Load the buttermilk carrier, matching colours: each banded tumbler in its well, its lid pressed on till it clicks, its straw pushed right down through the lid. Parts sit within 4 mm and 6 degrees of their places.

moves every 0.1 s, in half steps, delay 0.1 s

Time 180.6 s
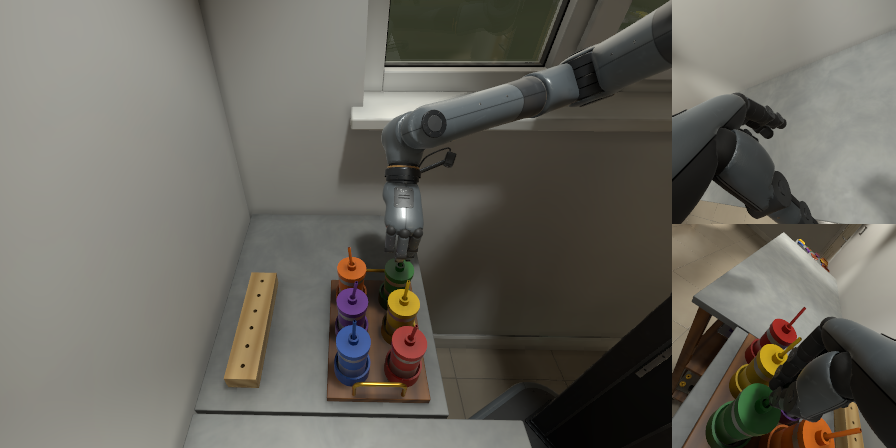C543 R531625362500600492490492401000t517538624i524551625m506552625r487540566e614559410 L568595242500600500587500549096t517513622i529394623m506393625r482393621e670585248

R501492506t500502500i500498500m500498500
R501498506
R499504504
R500508500
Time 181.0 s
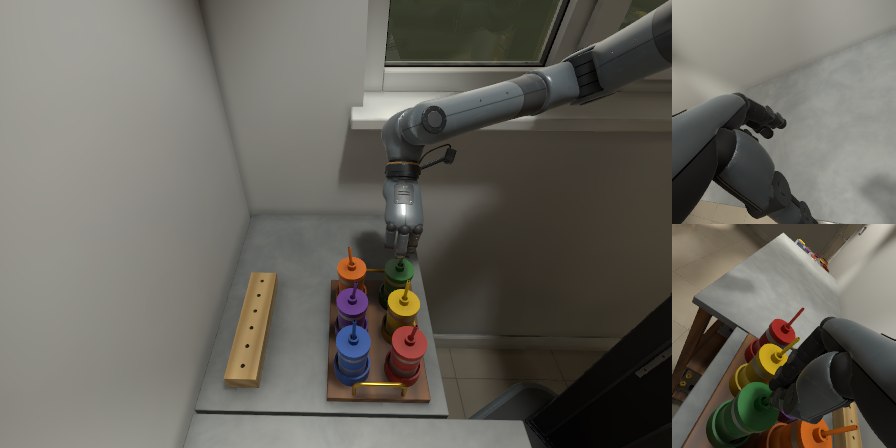C543 R531624363500600492490492401000t517538624i524550625m506552625r487540565e614558410 L568595242500600500587500549096t517513622i529394623m506393625r482393621e670585248

hold
hold
hold
R500496500
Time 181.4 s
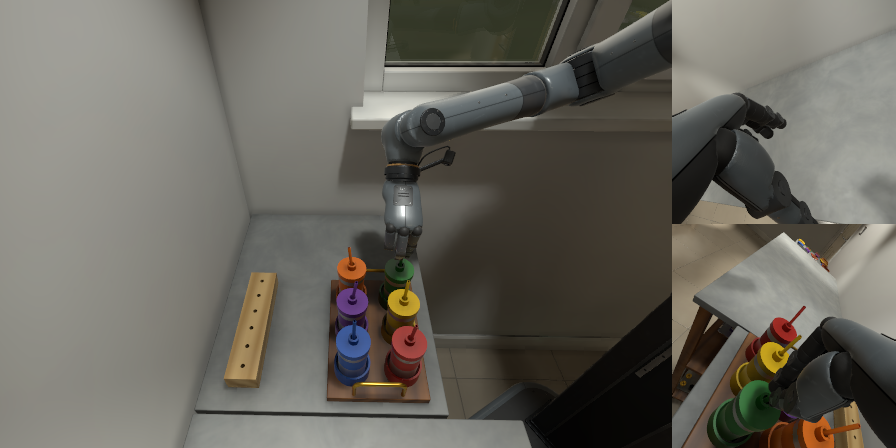C543 R531625363500600492490492401000t517538624i524548624m506551625r487540565e614559410 L568595242500600500587500549096t517513622i529394623m506393625r482393621e670585248

R498492499
R500494497
hold
R501504498
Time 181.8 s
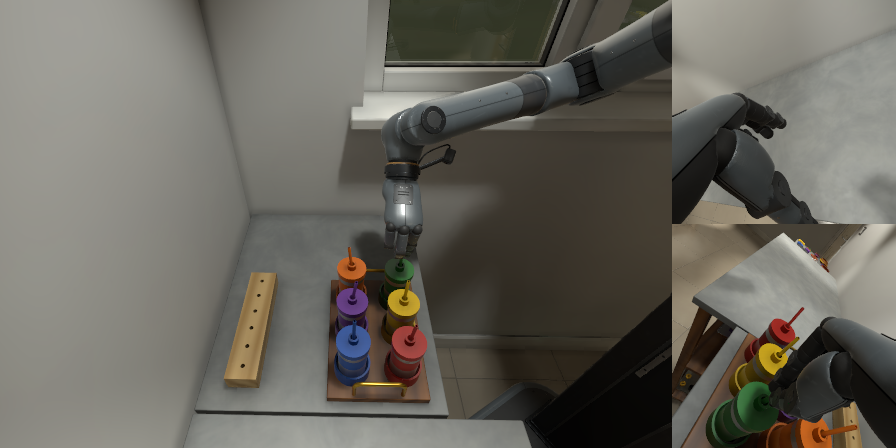C543 R531624363500600492490492401000t517538624i524548624m506551625r487540565e614558410 L568595242500600500587500549096t517513622i529394623m506393625r482393621e670585248

R500508500
R500506500
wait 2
R500502500t500501499i500503501m500500499
R500504500t500496500i501509502m500506500r500500501
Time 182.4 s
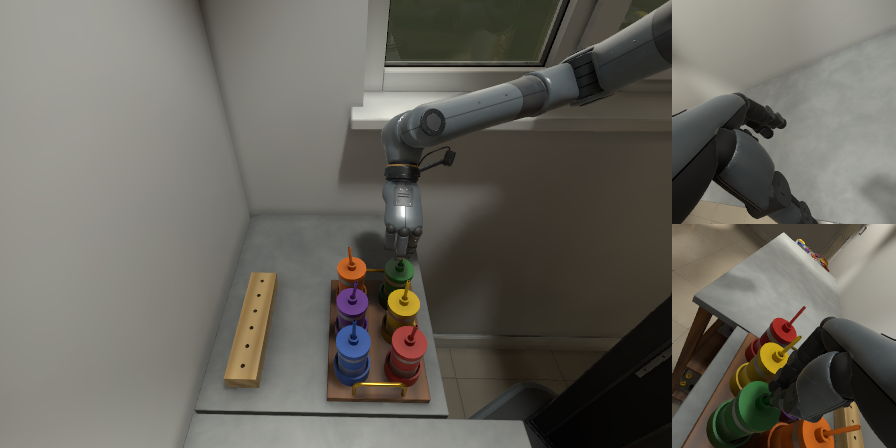C543 R531625363500600492490492401000t517538624i524548624m506551625r487540565e614559410 L568595242500600500587500549096t517513622i529394623m506393625r482393621e670585248

Rt500491500i501515502m500513501r500500502
R500502500t500489500i501513500m500513500
R500502500i501513499m500511500
R500500500m500505499
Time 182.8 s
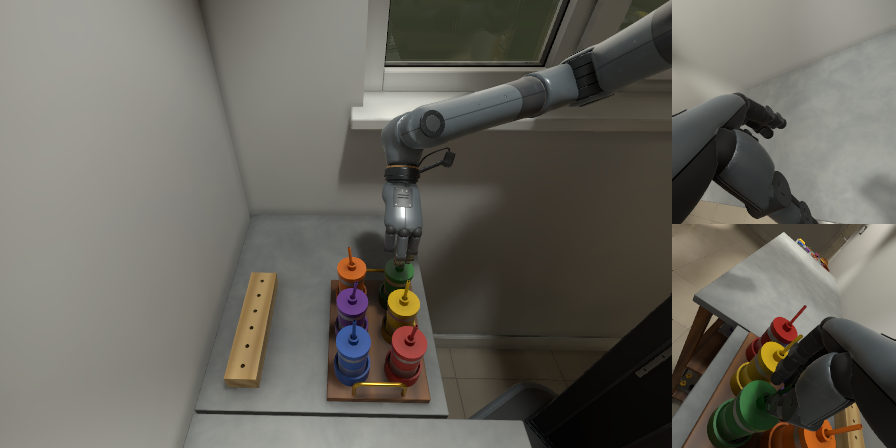C543 R531625363500600492490492401016t517529624i525561625m506563625r487540566e614559410 L568595242501600500587500549096t517513622i529394623m506393625r482393621e670585248

R500482500
R500462500
R500448500500502500500
R497442500500506500500
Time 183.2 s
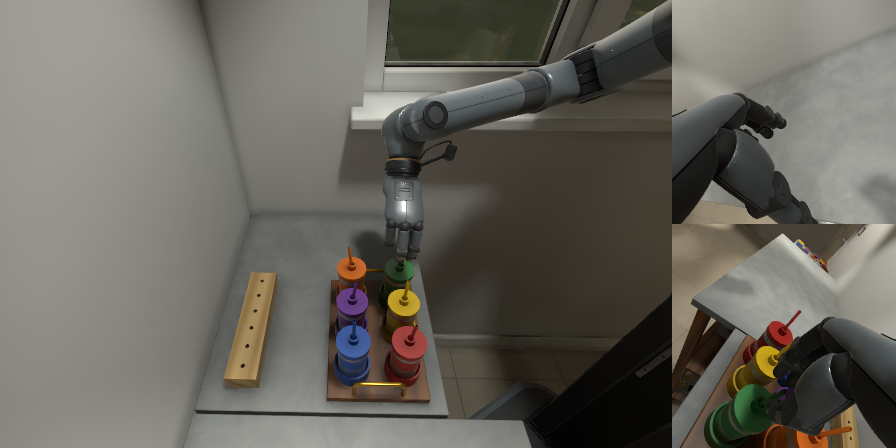C543 R531620363500600492490492401024t517527624i525567625m506567624r487540567e614558411 L568595242501600500587500549096t517513622i529394623m506393625r482393621e670585248

R487456500500516500500
R474476497500524500500
R466492498500530500500
R460500498500536500500 L500500500
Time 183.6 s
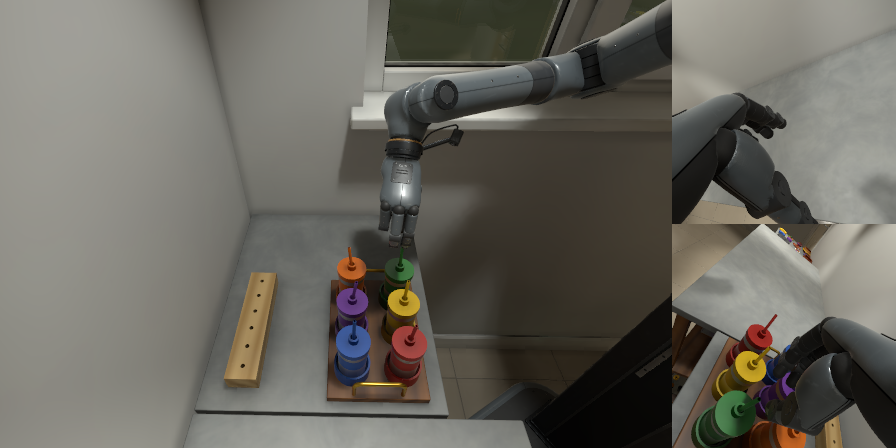C543 R527612363499600493476493403024t517526624i525567625m506567624r487540567e615556412 L568595242500600500587500549096t517513622i529394623m506393625r482393621e670585248

R462502500500538500500
R464504499500538500500
R467504499500536500500
R466504498500536500500
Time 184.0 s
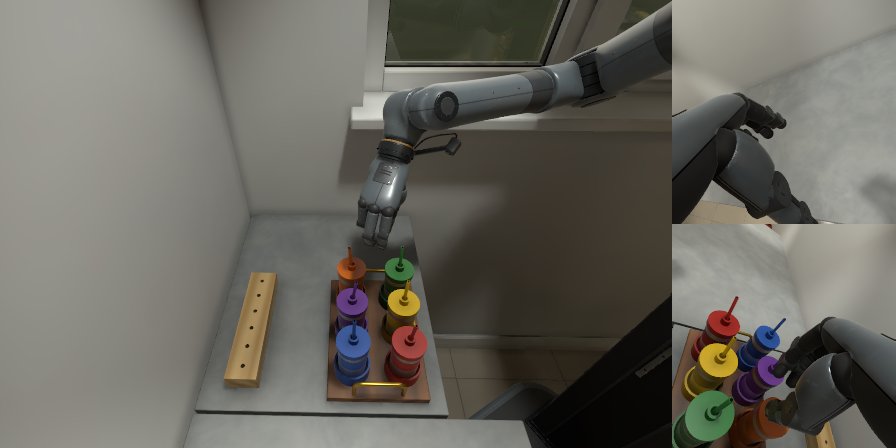C543 R519613362498600493450493414024t517526624i525567625m506567624r487540567e615559409 L568595242500600500587500549096t517513622i529394623m506393625r482393621e670585248

R463506498502538501500
R464508499502538501500
R463508501502536501500
R463508501500532500500
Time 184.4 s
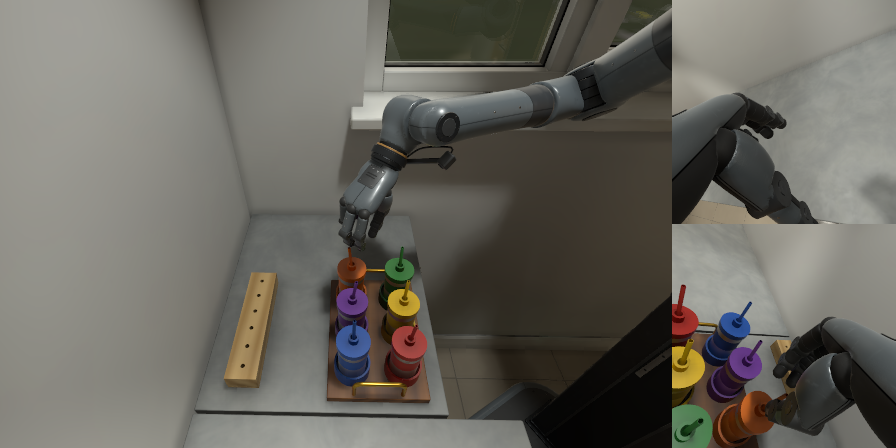C543 R511614362496600495428494431024t517526624i525567625m506567624r487540567e615564405 L568595242500600500587500549096t517513622i529394623m506393625r482393621e670585248

R469506500499526502500
R477506499502518501500
R487504500502508501500
hold
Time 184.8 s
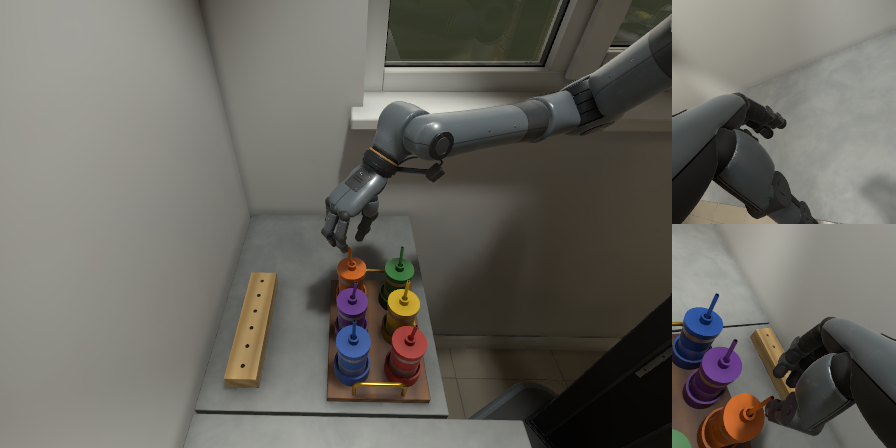C543 R505616362495600496418494444024t517526624i525567625m506567624r487540567e613568400 L568595242500600500587500549096t517513622i529394623m506393625r482393621e670585248

hold
hold
R503518500t500506500i499493499m500495500
R506536499
R507542501m500495500
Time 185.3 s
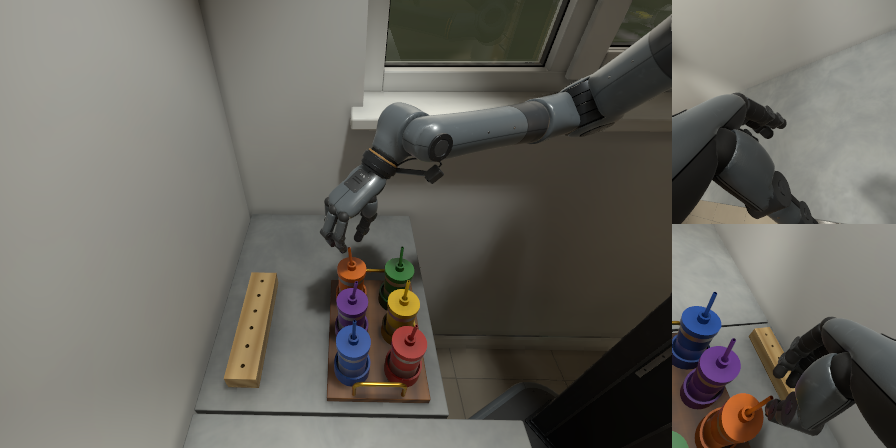C543 R505617362495600496417493444022t517527624i525566625m506566624r487540567e612569400 L568595242500600500587500549096t517513622i529394623m506393625r482393621e670585248

R507540501t500505500i500496500m500495500
R504524501t500504500i500496500m500495500
Rt500504500m500495500
Rt500505500i500496500m500495500
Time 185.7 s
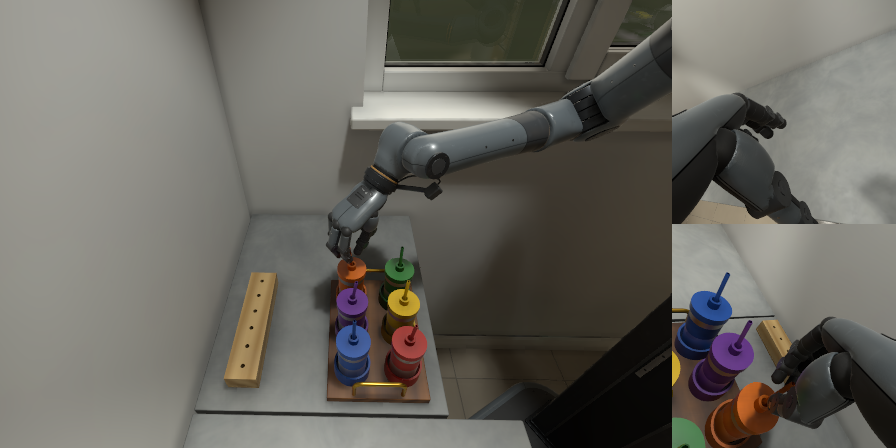C543 R506625363495600496418493444008t517534624i525559624m506559625r487540567e614570398 L568595242500600500587500549096t517513622i529394623m506393625r482393621e670585248

Rt500505500i500496500m500495500
Rt500505500i500496500m500495500
Rt500504500i500495500
Rt500501499i500501500m500499499r500500499
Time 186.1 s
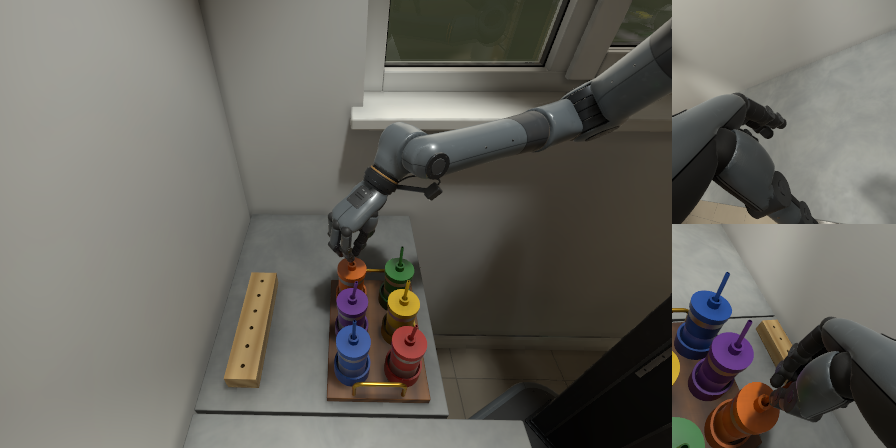C543 R506625363495600496418493444000t517539624i524554624m506554625r487540567e614570398 L568595242500600500587500549096t517513622i529394623m506393625r482393621e670585248

Rm500500499
Rr500500498
R503496500t500502500i500499500m500498500
R503492500
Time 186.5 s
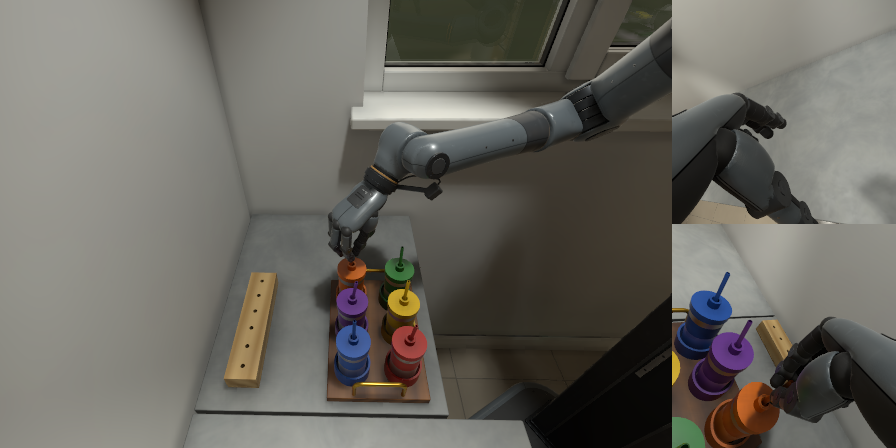C543 R506625363495600496418493444000t517539623i524555624m506554625r487540566e614570398 L568595242500600500587500549096t517513622i529394623m506393625r482393621e670585248

R504492501
R506498502
R503504503m500499499
R502508501
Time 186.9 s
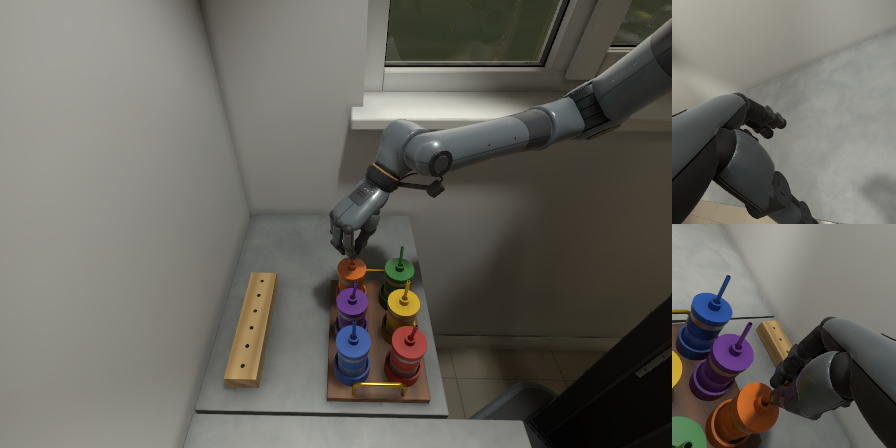C543 R507624363495600496418493444000t517540624i524554625m506552625r487540565e615570399 L568595242500600500587500549096t517513622i529394623m506393625r482393621e670585248

R500506500
hold
hold
R502496501
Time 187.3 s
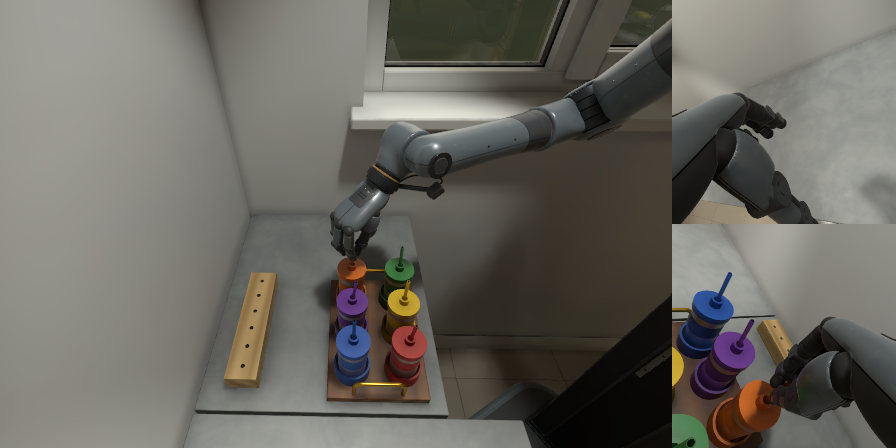C543 R507625363495600496418493444000t517540624i524554625m506552624r487540565e615570399 L568595242500600500587500549096t517513622i529394623m506393625r482393621e670585248

R502492501
R502494501
R502498501
R502504501
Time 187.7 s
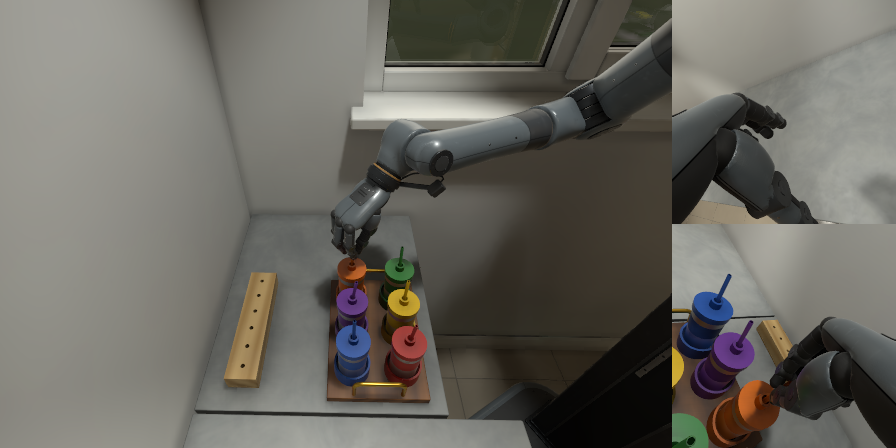C543 R507624363495600496418493444000t517540624i524554625m506552624r487540565e615570399 L568595242500600500587500549096t517513622i529394623m506393625r482393621e670585248

R500506500
R500506500
hold
hold
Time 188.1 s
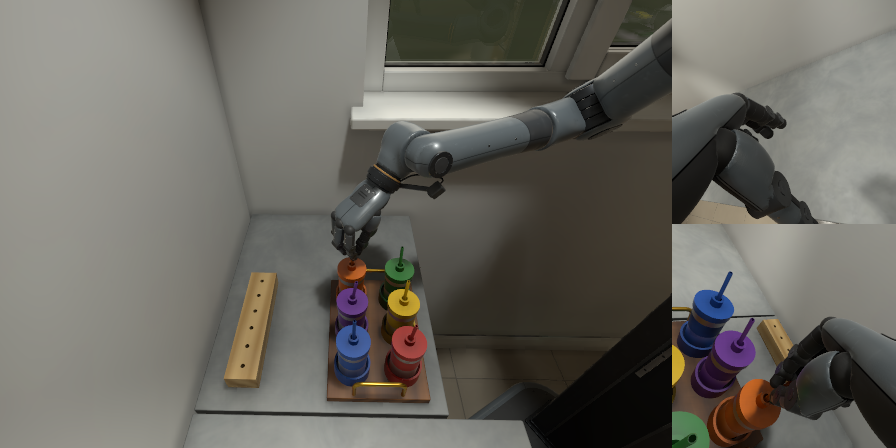C543 R507625363495600496418493444000t517540624i524554625m506552624r487540565e615570399 L568595242500600500587500549096t517513622i529394623m506393625r482393621e670585248

R500502500
Rt500498500i500503500m500503500
R500504500t500491500i501509500m500510500r500500501
Rt500487500i501514501m500513500r500500502
R500502500i501511500m500513501
R501498498m500507501
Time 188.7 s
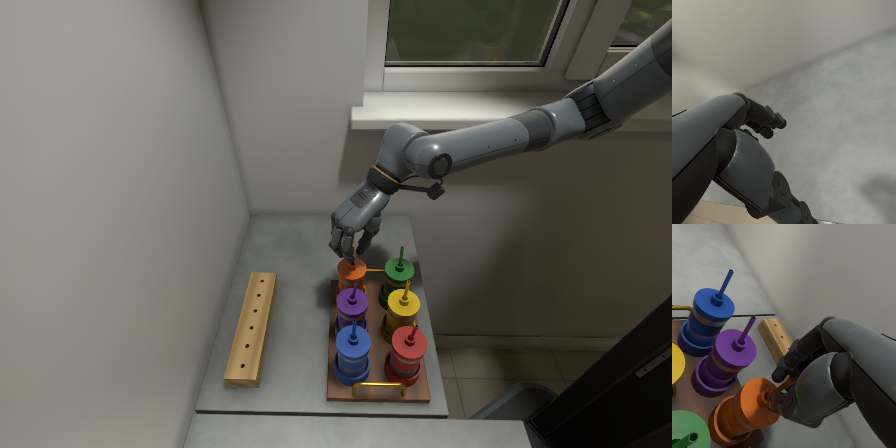C543 R507626363495600496418493444015t517531624i525564625m506562624r487540566e615570399 L568595242501600500587500549096t517513622i529394623m506393625r482393621e670585248

R501482498i500501499m500503500
R500462500
R500448500t500499500
R501448496
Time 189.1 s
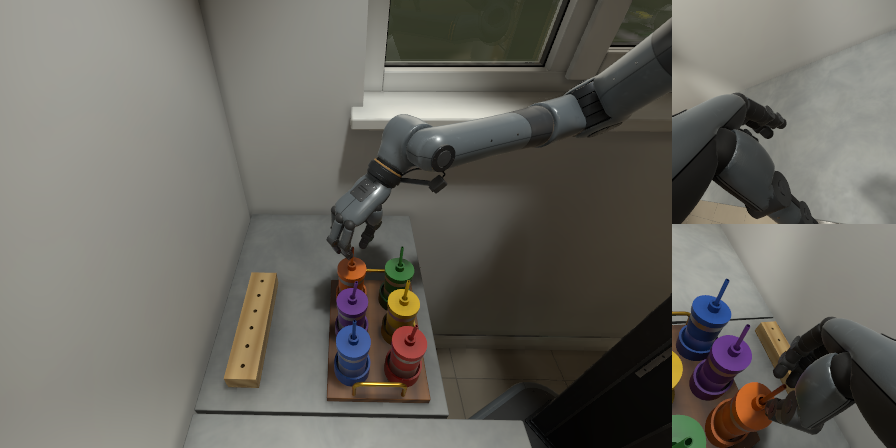C543 R507620363495600496418493444023t517527624i525567624m506567624r487540566e615569400 L568595242500600500587500549096t517513622i529394623m506393625r482393621e670585248

R503460474500494500500
R505476453500488500500
R504494426500482500500
R502508412500478500500e470516480
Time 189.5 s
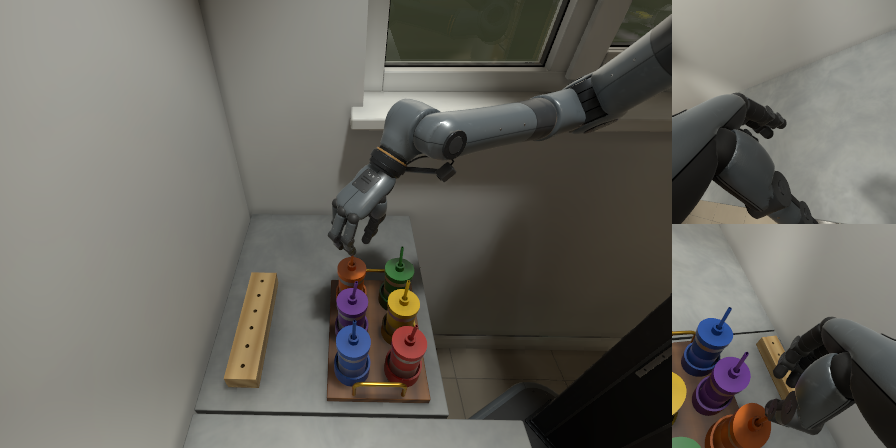C543 R508613356495600496421493439024t517527624i525567624m506567624r487540566e614568401 L568595242500600500587500549096t517513622i529394623m506393625r482393621e670585248

R499514425500482500500
R499514450498490499500
R501508477
R499502494500498500500
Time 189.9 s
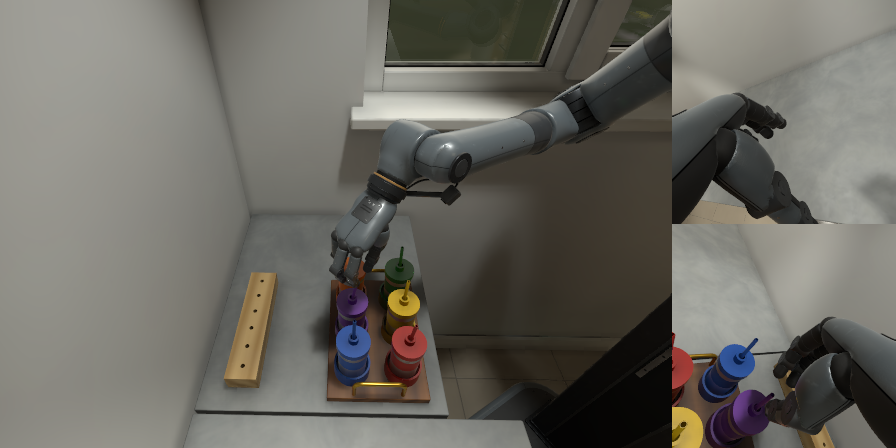C543 R508616342496600495428494431024t517527624i525567624m506567624r487540566e608571397 L568595242501600500587500549096t517513622i529394623m506393625r482393621e671585248

hold
hold
R499518502t500503500i500499500m500498500
R497536503499500502500t500506500i500497500m500495500
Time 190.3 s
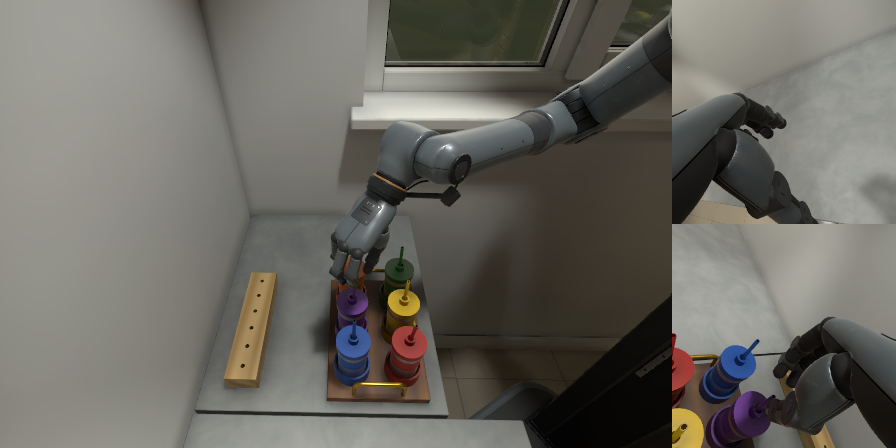C543 R508616342496600495429494430024t517527624i525567624m506567624r487540566e608571397 L568595242500600500587500549096t517513622i529394623m506393625r482393621e671585248

R496544505
R495540503t500505500i500496500m500495500
R497524500t500505500i500496500m500495500
Rt500505500i500496500m500495500
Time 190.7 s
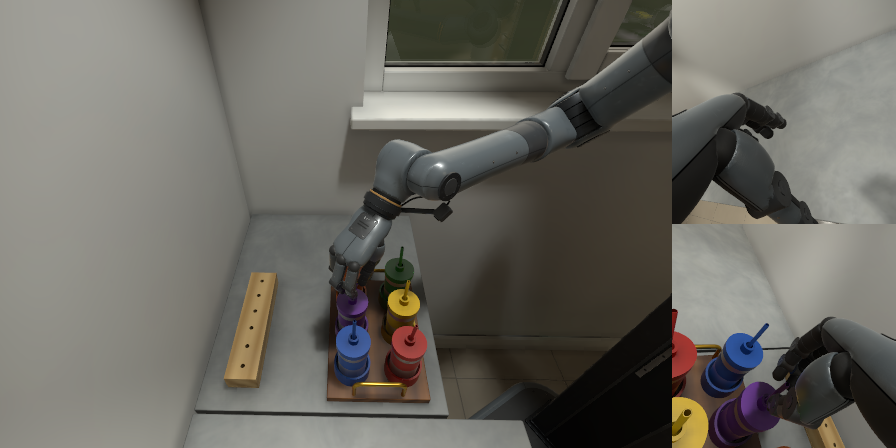C543 R507625343495600495429493430013t517533624i525563624m506561624r487540566e608572396 L568595242500600500587500549096t517513622i529394623m506393625r482393621e671585248

R500500500t500505500i500496500m500495500
Rt500505500i500496500m500495500
Rt500505500i500496500m500495500
Rt500505500i500496500m500495500
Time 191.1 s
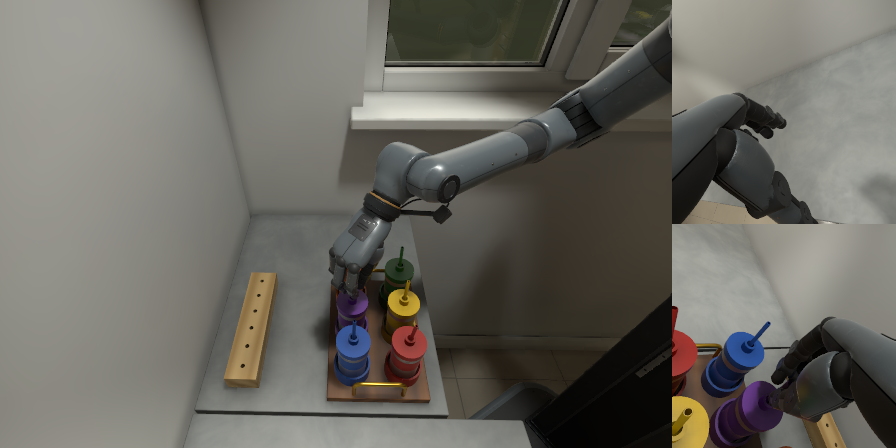C543 R507625343495600495429493430002t517539624i525558624m506555625r487540566e608572395 L568595242500600500587500549096t517513622i529394623m506393625r482393621e671585248

Ri500496500
Rt500500499i500496500
Rt500503499i500500499
Ri500501500r500500499
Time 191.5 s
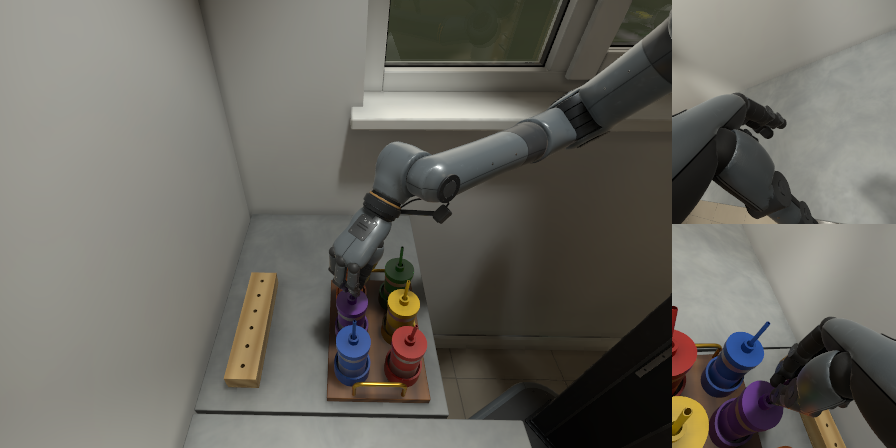C543 R507625343495600495429493430000t517540624i524555625m506552625r487540566e608572395 L568595242500600500587500549096t517513622i529394623m506393625r482393621e671585248

R500498500t500504499i500501499
R499494502r500500498
R500490503i500499500
R499494504
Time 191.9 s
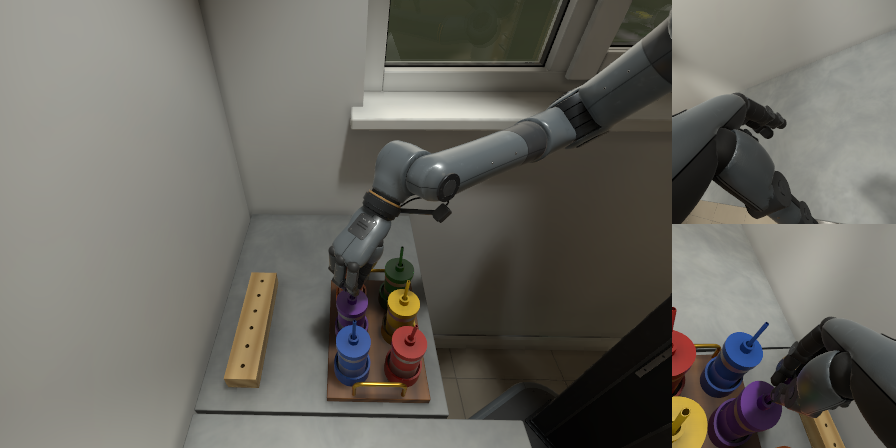C543 R507624343495600495429493430000t517542623i524557624m506552625r487540565e608572396 L568595242500600500587500549096t517513622i529394623m506393625r482393621e671585248

R497498503
R499504502
R500508500
hold
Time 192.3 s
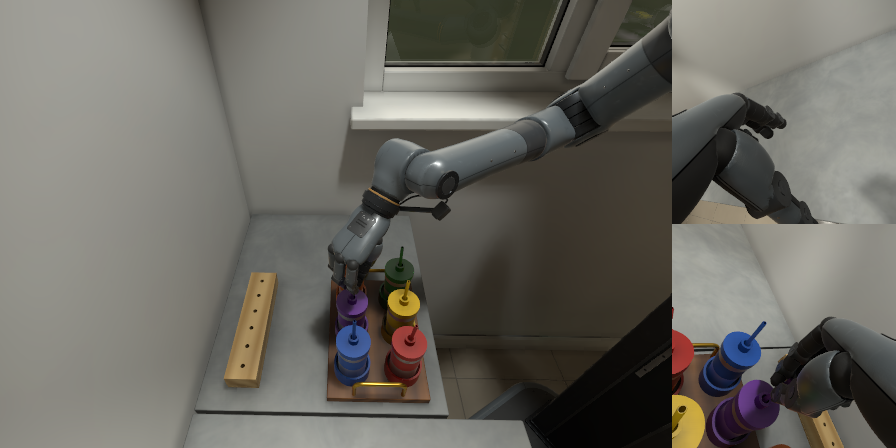C543 R507624344495600495429493430000t517543623i524557625m506552625r487540564e607572396 L568595242500600500587500549096t517513622i529394623m506393625r482393621e671585248

R500502500
hold
hold
R500496500
R502492501
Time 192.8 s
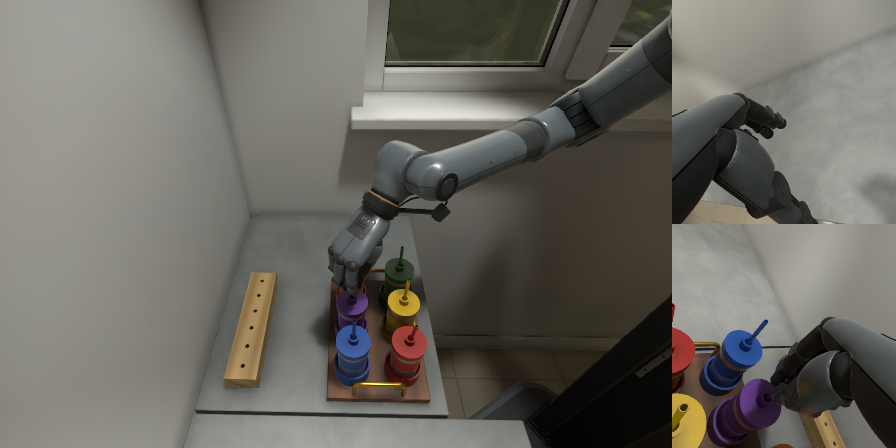C543 R507625344495600495429493430000t517543623i524557625m506552625r487540564e607572396 L568595242500600500587500549096t517513622i529394623m506393625r482393621e671585248

R503492503
R503496503
R502504501
R500508500
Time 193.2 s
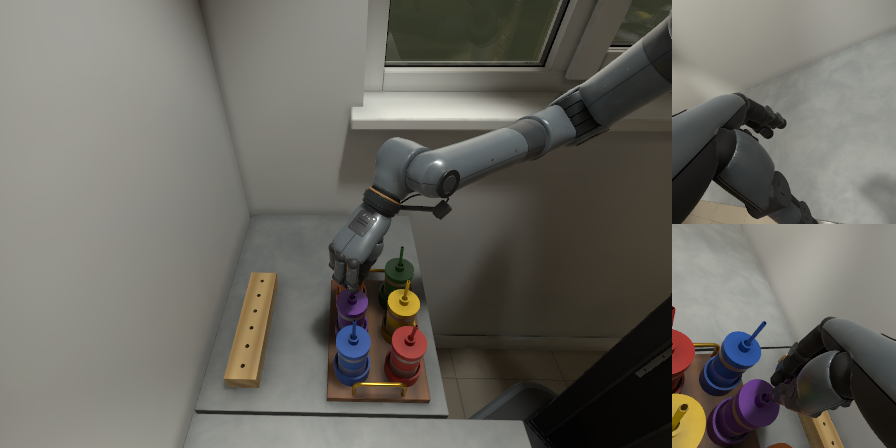C543 R507624344495600495429493430000t517543623i524556625m506552625r487540564e608571396 L568595242500600500587500549096t517513622i529394623m506393625r482393621e671585248

R501506498
hold
hold
R500500500
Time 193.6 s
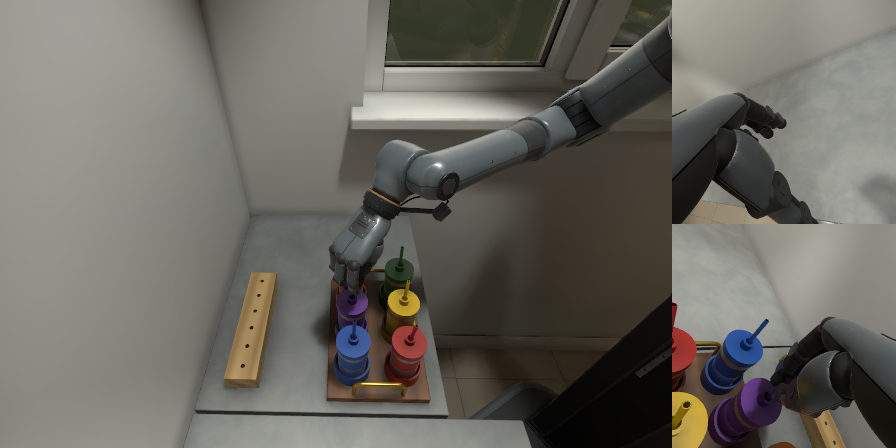C543 R507625344495600495429493430000t517543623i524556625m506552625r487540564e608572396 L568595242501600500587500549096t517513622i529394623m506393625r482393621e671585248

hold
R500502500t500497500i500502500m500503500
Rt500490501i501507500m500510500r500500501
R500502500t500485500i501510500m500512499r500500502
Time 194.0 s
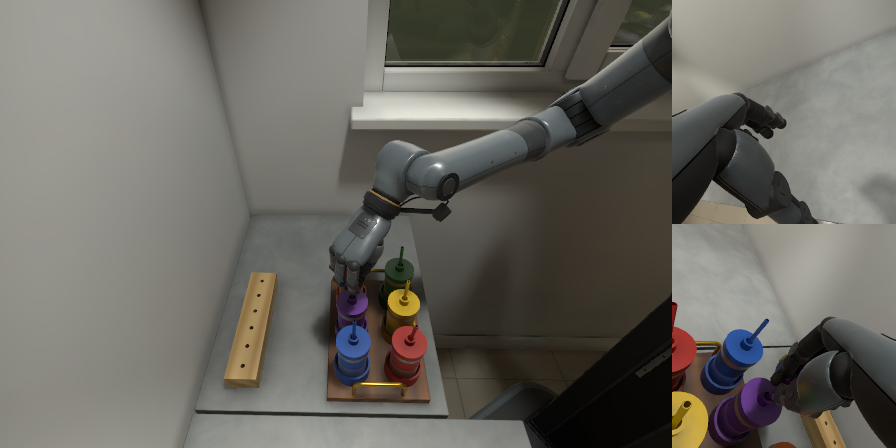C543 R507625344495600495429493430000t517541623i524557625m506553625r487540564e608572396 L568595242500600500587500549096t517513622i529394623m506393625r482393621e671585248

R500502500t500487500i501509500m500514500
R500502500m500508500
R500500500i500502500
R500482500
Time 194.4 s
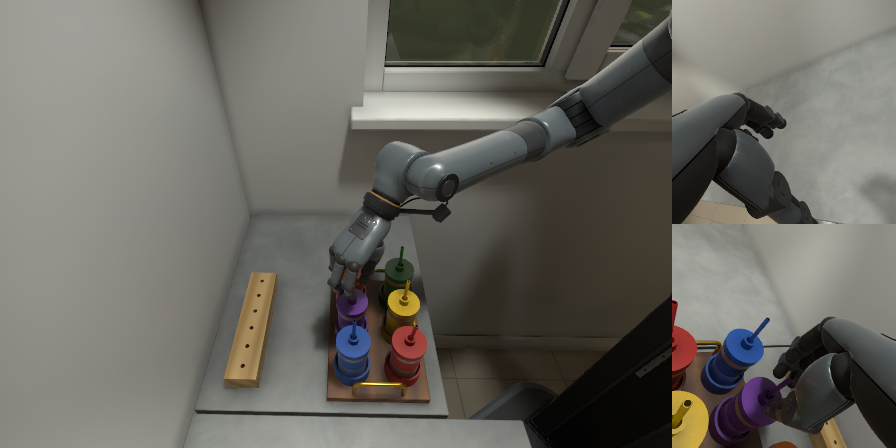C543 R507626344495600495429493430023t517528624i525567625m506567624r487540566e608572396 L568595242500600500587500549096t517513622i529394623m506393625r482393621e671585248

R500462500t500499500
R502448501500498500500
R503442497500494500500
R511456486500486500500
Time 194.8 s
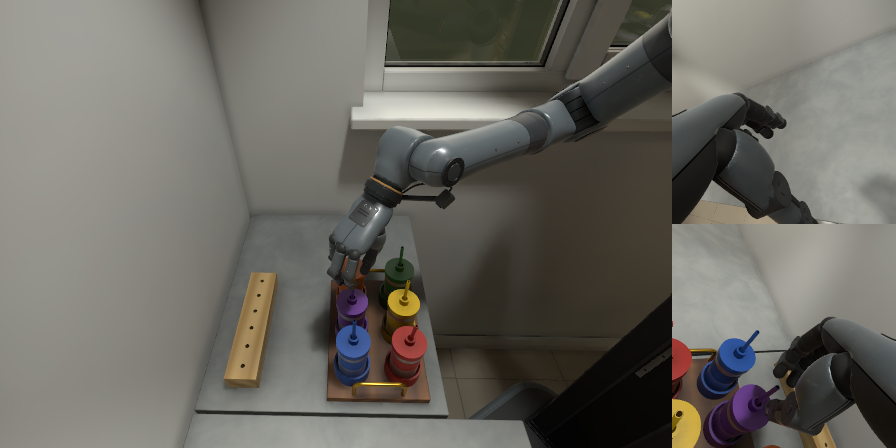C543 R507617344495600495429493430024t517527623i525567625m506567624r487540566e608570398 L568595242500600500587500549096t517513622i529394623m506393625r482393621e671585248

R520474475501478498500e491490511
R527488467501470498500
R530496463500464500500
R530502463498462499500
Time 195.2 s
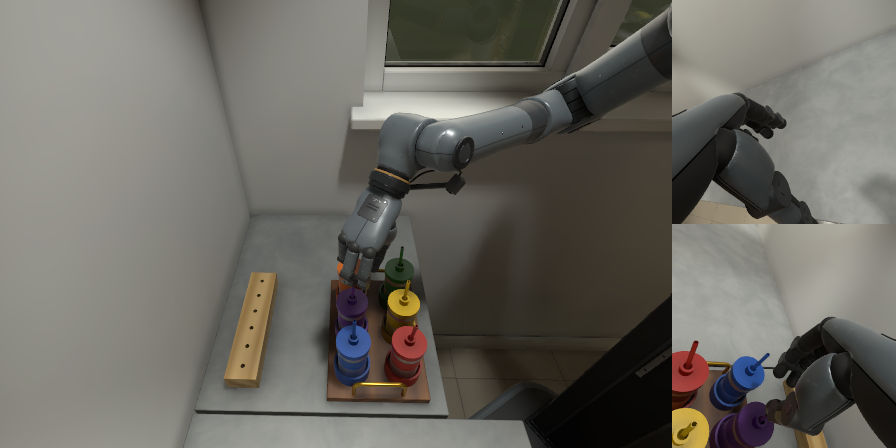C543 R512612338496600494444493418024t517527623i525567625m506567624r487540566e606568401 L568595242500600500587500549096t517513622i529394623m506393625r482393621e671585248

R529504464498462499500
R529504467500462500500
R529504467500462500500
R531504468500462500500
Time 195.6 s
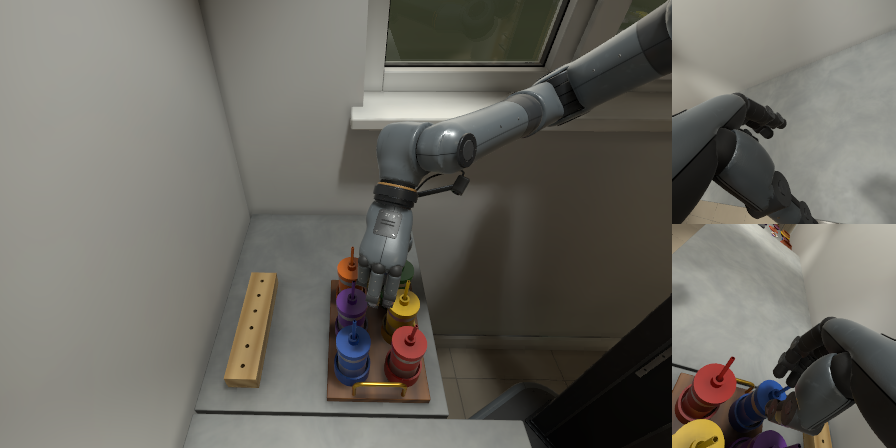C543 R519613331498600493469493405024t517527623i525567625m506567624r487540566e601565403 L568595242500600500587500549096t517513622i529394623m506393625r482393621e671585248

R532506467498462499500
R534508468498464499500
R534510468500468500500
R529510474500474500500
